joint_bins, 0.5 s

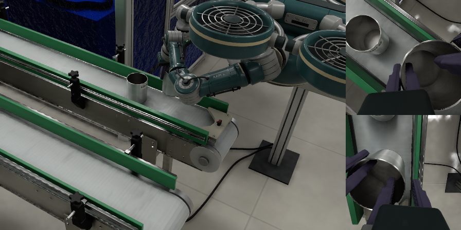R joints 85 -5 -81 61 -99 96 -110, 371 38 191, 0 0 -100, -9 -100 0, 29. L joints 59 36 -55 101 65 -87 6, 407 103 168, 26 -27 -93, -73 -68 0, 7. Torso joints 524. Camera -155 1210 1006, 32 -70 -64, -88 -47 8

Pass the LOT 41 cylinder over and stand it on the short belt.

140 168 137 181 136 142 137 92 128 128 128 128 128 128 128 0 128
